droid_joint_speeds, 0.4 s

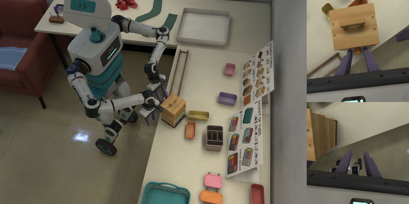R joints 99 37 -106 90 -82 80 -116, 508 -199 930, 0 0 -100, -23 -97 0, 40. L joints 86 12 -89 93 65 -83 70, 516 -30 943, 37 -8 -93, -23 -97 0, 38. Torso joints 380. Base. Camera 1051 -984 2470, -32 49 -81, 88 46 -7

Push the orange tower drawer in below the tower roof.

[0.00, 0.00, 0.00, 0.00, 0.00, 0.00, 0.00, 0.69, 0.01, 0.04, 0.02, 0.17, 0.00, -0.07, 0.10, 0.69, 0.000, 0.000, 0.000, 0.000]
